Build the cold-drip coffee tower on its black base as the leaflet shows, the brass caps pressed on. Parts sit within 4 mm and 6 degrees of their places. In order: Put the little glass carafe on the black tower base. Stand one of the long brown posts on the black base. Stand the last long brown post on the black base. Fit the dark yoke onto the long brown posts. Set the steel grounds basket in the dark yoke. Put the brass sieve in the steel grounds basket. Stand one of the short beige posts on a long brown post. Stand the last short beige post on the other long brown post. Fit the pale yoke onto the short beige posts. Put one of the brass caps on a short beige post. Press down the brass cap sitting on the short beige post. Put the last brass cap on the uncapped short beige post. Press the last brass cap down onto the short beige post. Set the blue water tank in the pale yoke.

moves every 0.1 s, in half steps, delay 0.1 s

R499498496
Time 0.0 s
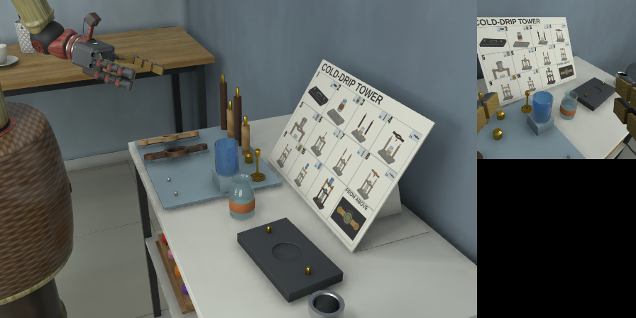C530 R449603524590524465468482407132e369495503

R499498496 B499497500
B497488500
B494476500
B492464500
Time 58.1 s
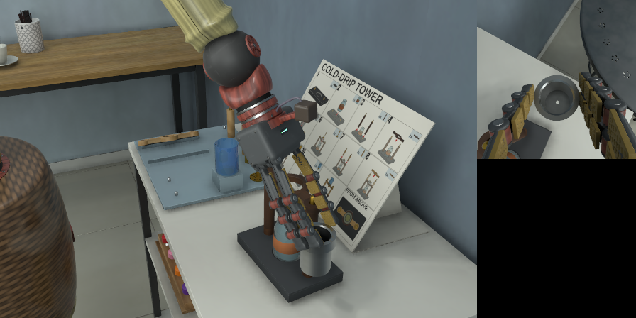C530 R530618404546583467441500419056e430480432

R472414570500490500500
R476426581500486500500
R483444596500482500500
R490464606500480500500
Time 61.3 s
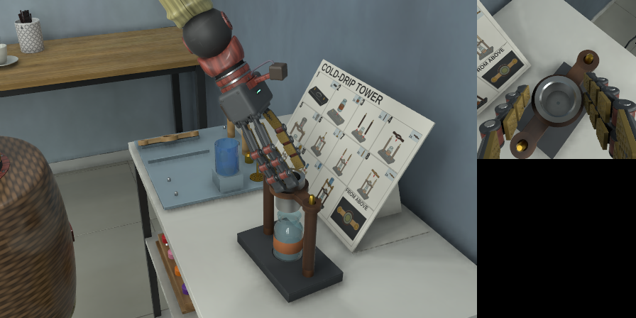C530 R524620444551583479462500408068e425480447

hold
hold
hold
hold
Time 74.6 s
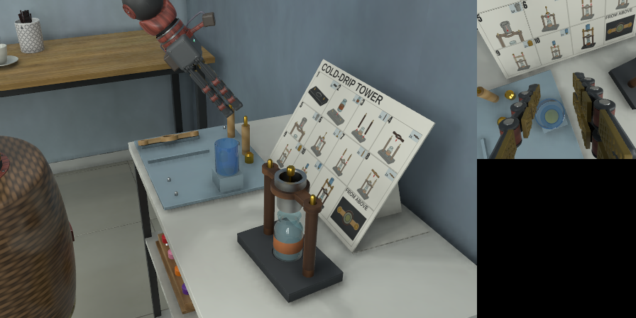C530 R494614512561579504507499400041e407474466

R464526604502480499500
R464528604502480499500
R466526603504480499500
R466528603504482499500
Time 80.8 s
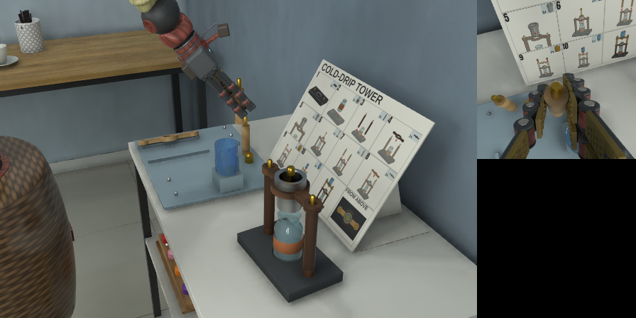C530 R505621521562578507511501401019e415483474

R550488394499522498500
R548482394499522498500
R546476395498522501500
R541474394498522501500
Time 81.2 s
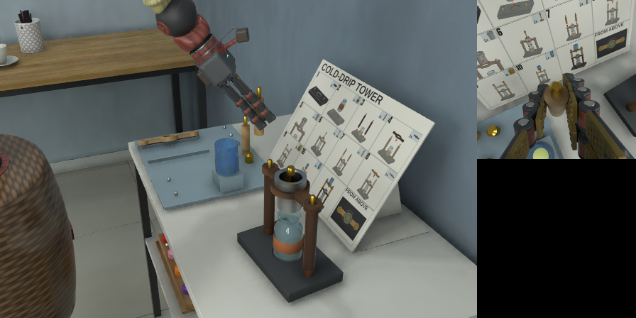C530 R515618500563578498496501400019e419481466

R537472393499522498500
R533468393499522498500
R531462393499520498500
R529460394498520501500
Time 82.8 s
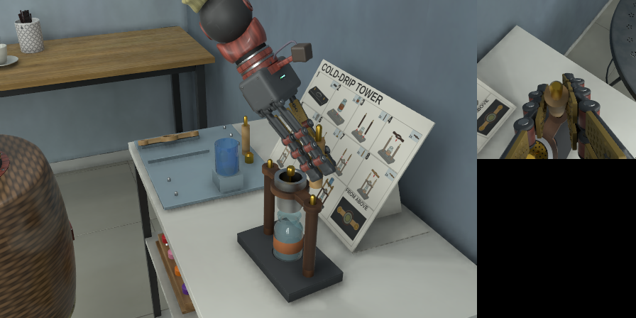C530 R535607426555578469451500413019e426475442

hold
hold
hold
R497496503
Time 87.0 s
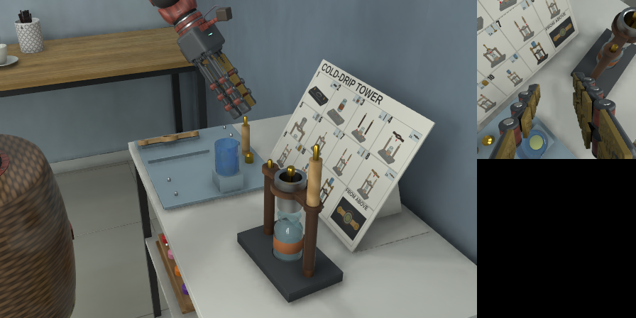C530 R502609498555580475462498408042e412474470

R472524602
R474526601503498501500
R476528600503498501500
R476530600504498501500
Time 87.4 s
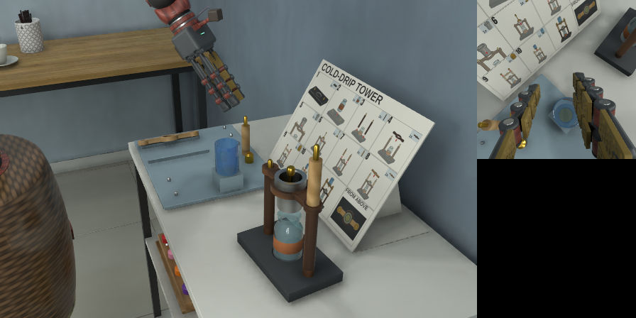C530 R496615520554580476462498407042e414480483

R478532600504496501500
R480536599
R483540598503498501500
R492550591
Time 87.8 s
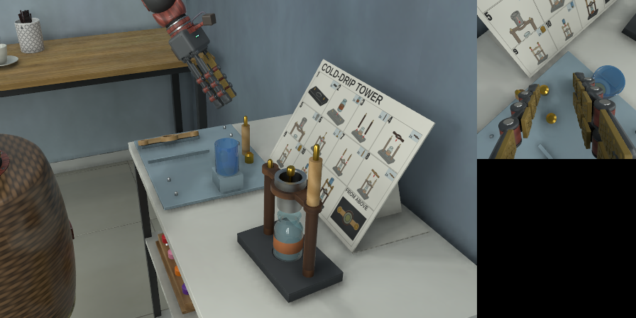C530 R492622542554581478464499407042e414488497

R500554578
R507552548503500501500
R512538519503502501500
R510520499
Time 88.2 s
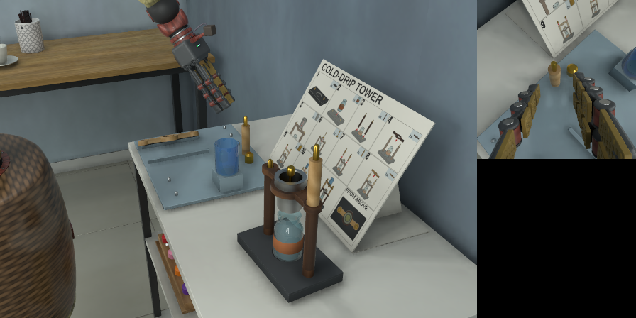C530 R491633559553582478463499407042e417501510

hold
hold
R499496498
hold
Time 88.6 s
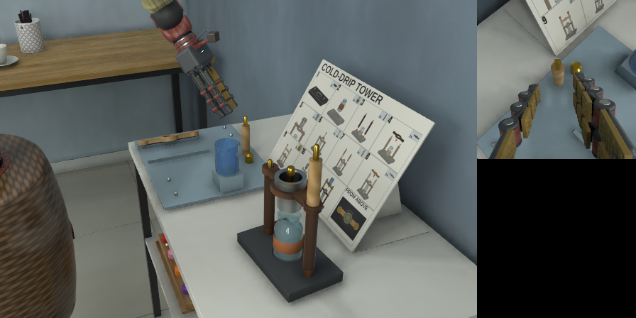C530 R492636559553582478462500407042e418503511

hold
R501496496
R502494493
hold
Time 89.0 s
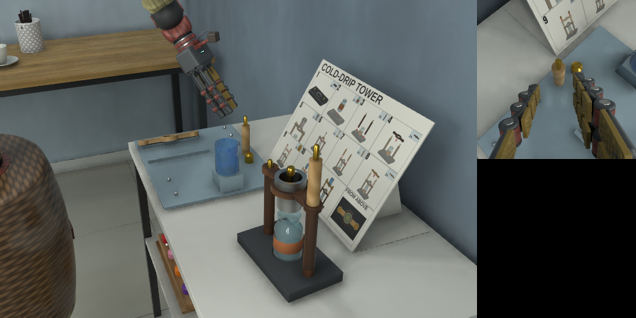C530 R492637559553582478463500407042e419503511

hold
hold
R506512494
R517530488
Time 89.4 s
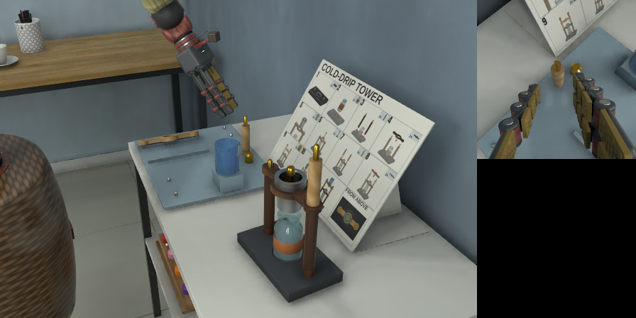C530 R493636558553582478463500407042e419503511

R530554482
R540564481
R543570478
R542562480502500499489
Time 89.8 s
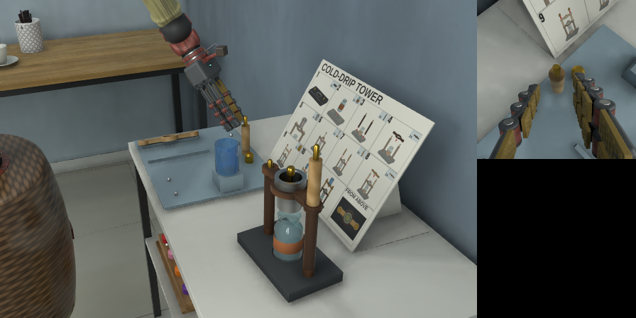C530 R499647556553582478462499407042e424510513

R532548483
R521530487
R508512493
hold
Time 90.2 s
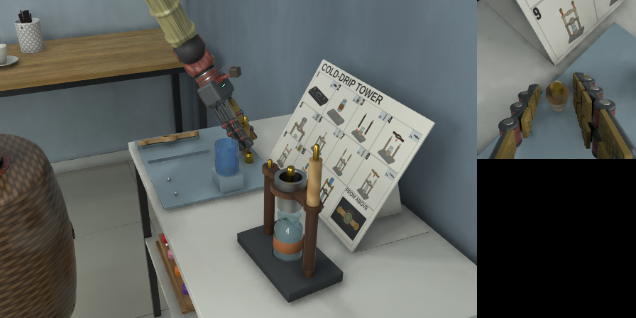C530 R506658553553582478462500407042e430519514

R499496498
R499496498500500500479
hold
hold
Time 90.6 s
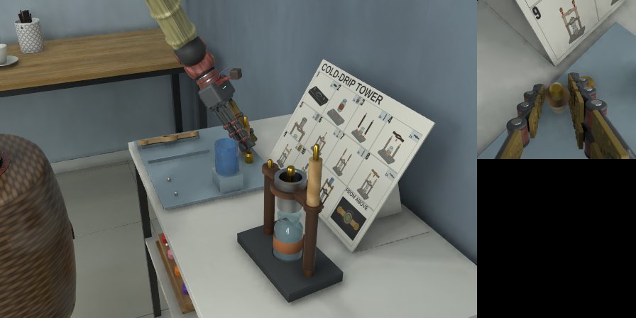C530 R506659553553582479462500407028e431519514

hold
hold
hold
R499496498502500499490
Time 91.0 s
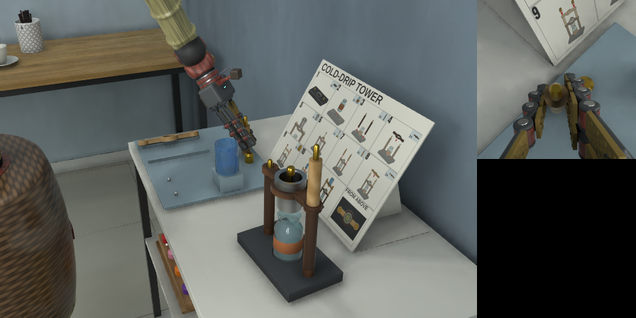C530 R506659553553582478462500407020e431519514

hold
hold
hold
hold
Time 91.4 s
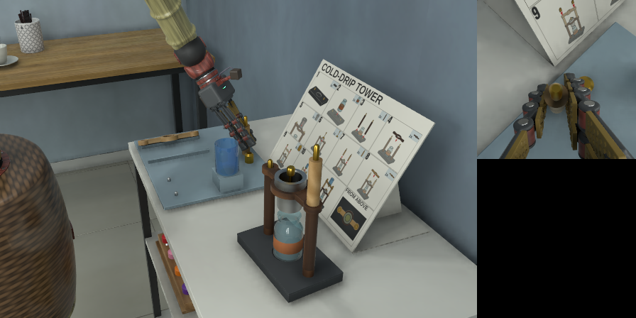C530 R506659552553582479462500407020e431519514

hold
R499478498
R501458497
R501434489
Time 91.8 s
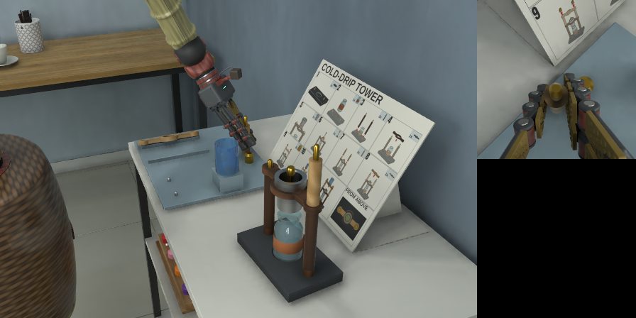C530 R506658552553582478462500407020e430518514

R502424472500498500500
R504418448500496500500
R508420428498496501500
R510426415498496501500
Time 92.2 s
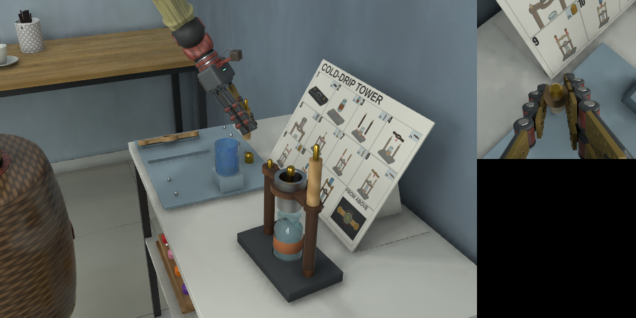C530 R507643548554582480464501407019e428506506

R510430413500496500500
R508434409500494500500
R510434408498494501500
R510434408497494499500
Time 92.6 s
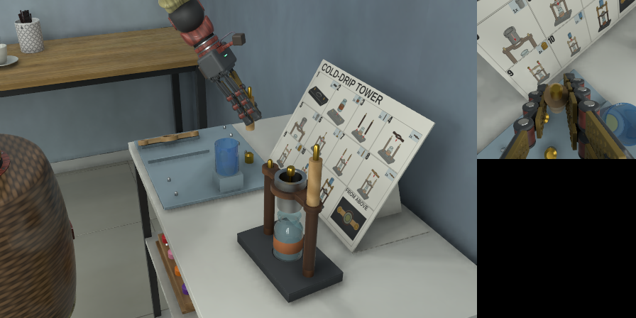C530 R509629530555582483468501405019e425491492

R510434408499494498500
R510438406500492500500
R510440406498492501500
R511444404498494501500
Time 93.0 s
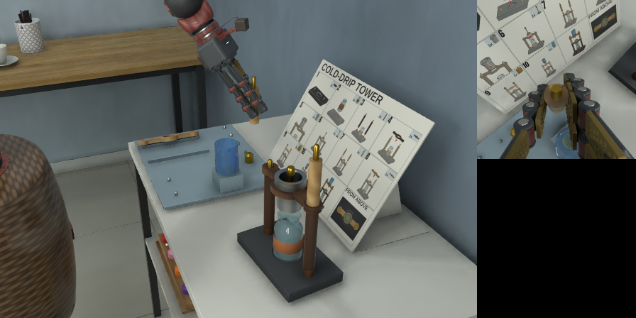C530 R511616511556582486474501404019e420480476

R510448402500496500500
R511454398500498500500
R510462396
R512470393
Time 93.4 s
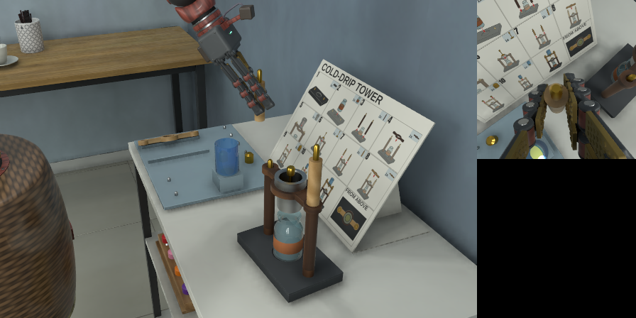C530 R514605490556582488477501403019e414472461

R512478393499502498500
R512494395499504498500
R509510405497506499500
R506524435
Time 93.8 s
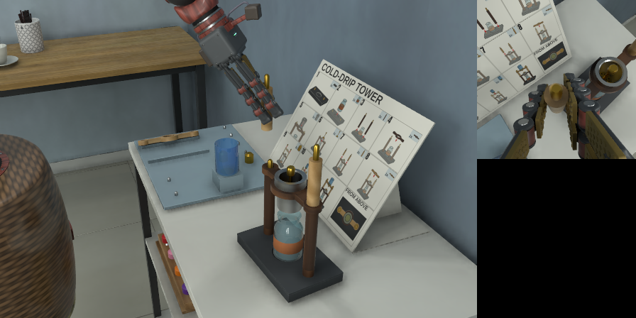C530 R516602468557581488477502403019e411468451

R502530468
R498520488
hold
R497496499
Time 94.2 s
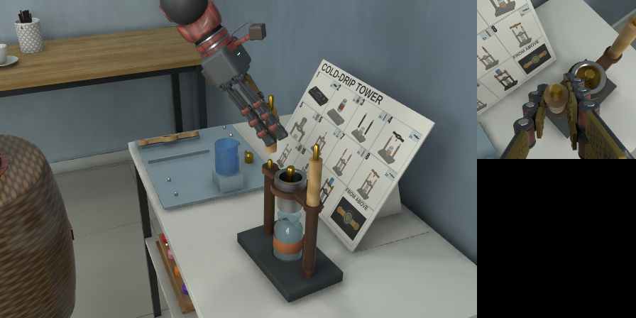C530 R518607459557581486475500403019e413471449

hold
hold
R500506500499500503500
R498516501
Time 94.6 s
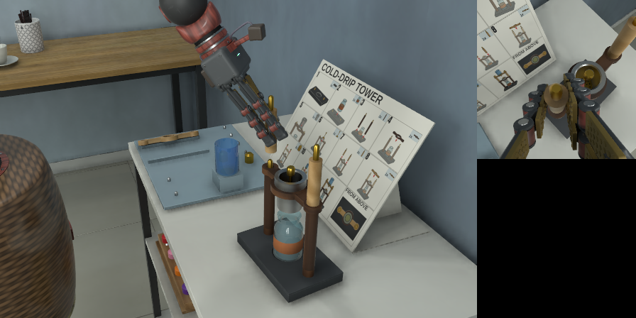C530 R518607459557581486475500403019e413471449

R498522501498500501500
R497522499
R497518499
R497518499
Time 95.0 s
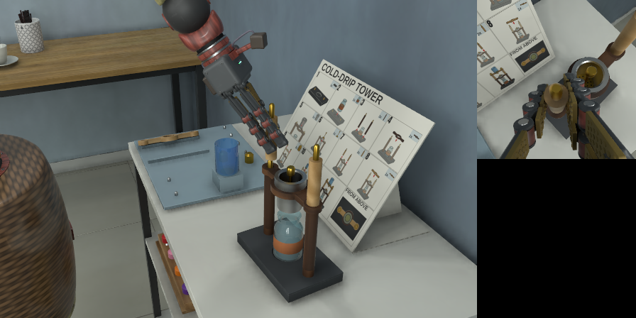C530 R518612459556582484475499403019e416474450

R498516501
R498514501500500500516
hold
R497502499
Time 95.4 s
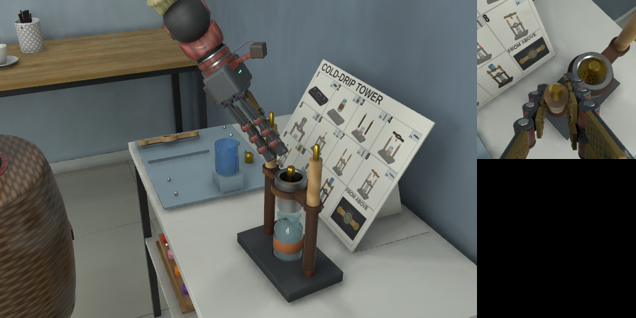C530 R518616459556581484475499403019e418477450

hold
hold
hold
hold
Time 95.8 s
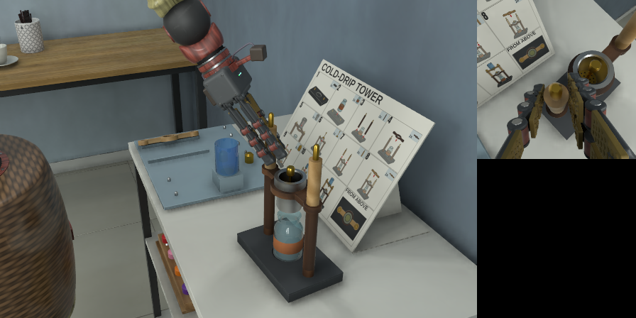C530 R518617459556582484475499403033e418477451

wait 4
R497496499
hold
R496496499
hold
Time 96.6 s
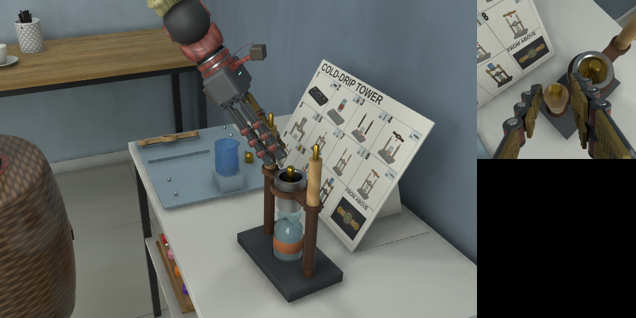C530 R518616459556582484475499403036e418477451

hold
hold
R488482502
R477464505
R463442508
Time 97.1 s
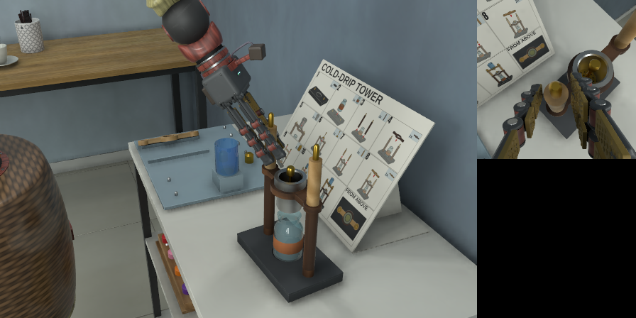C530 R517615460556582484475499403036e417476450

R452434513
R442438529499494503500
R435456546497488503534
R432480564497480503500
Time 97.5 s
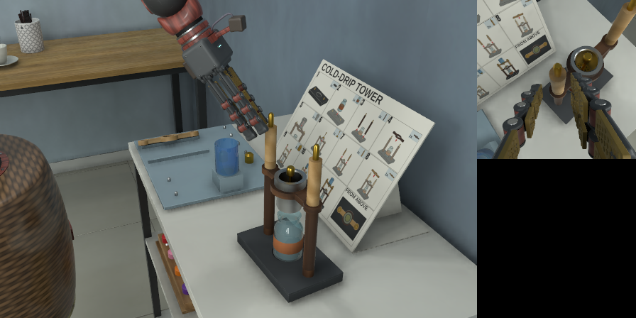C530 R507603463556581485476499403036e405467449

R430500577495476504500
R431514585495472504500
R434522589496472506500
R436526588496470506500
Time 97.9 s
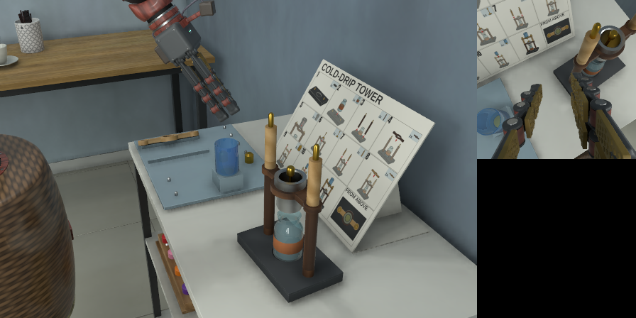C530 R493602479557582491492495400038e396465450

R438528587493468504500
R438532587493468504500
R438534587493468504500
R442536586493468504500
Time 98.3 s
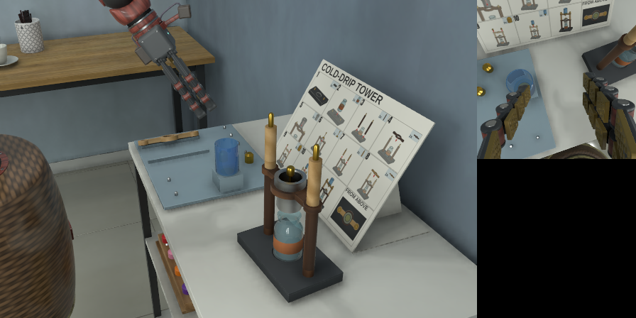C530 R480608498555583498513489401070e396467456

R442538586492468502500
R442540586494470502500
R444540587494470502500
R444540587492470502500
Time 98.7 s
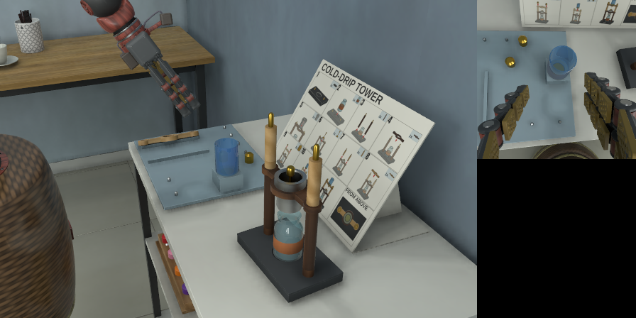C530 R468616516554584505534484408070e396471466

R447540589492470501500
R447542589494470500500
R448544586494472500500
R450546586494474500500
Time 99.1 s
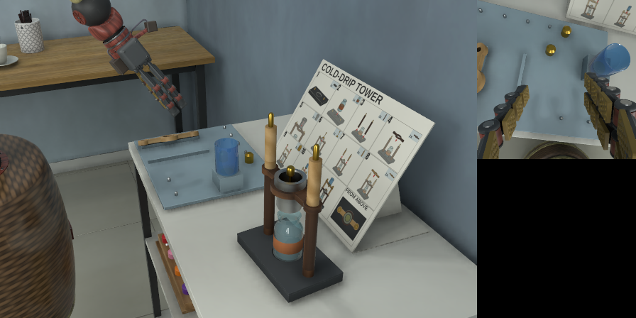C530 R457625535552584511552478418070e396476479

R451548587494474500500
R454550586496476499500
R458554585497478499500
R466558583497480499500
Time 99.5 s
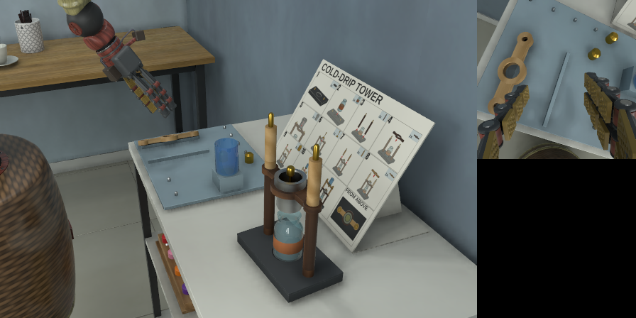C530 R447635554551585515565473429070e395485495

R476560575497484499500
R490554554497490499500
R502542531
R504520511
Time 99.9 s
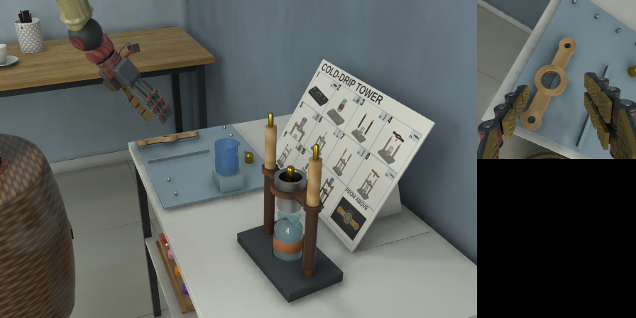C530 R442647569550585517572470438070e394496509

hold
R499496496
hold
hold
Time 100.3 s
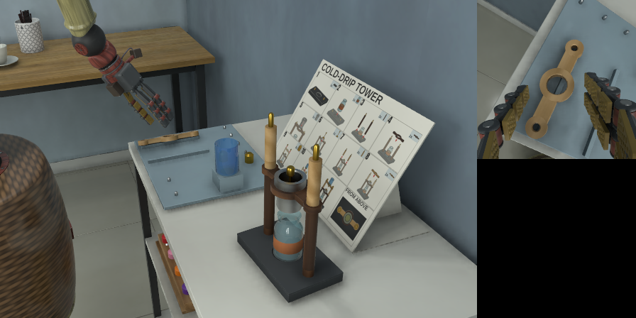C530 R443650571550585518572470438070e395499510

hold
R501498497
hold
hold
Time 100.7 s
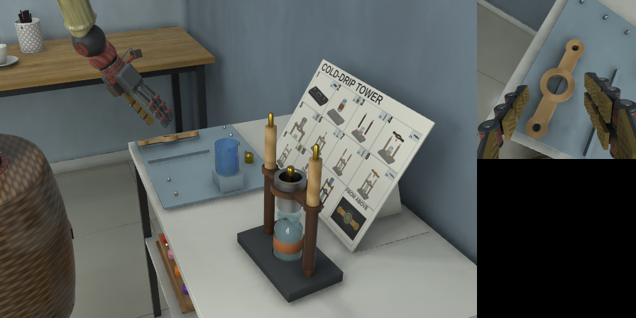C530 R443651571550585518572470438070e395499511

hold
R504508499500498500500
R511522501
R520534502501498497500
R525538505501498497494
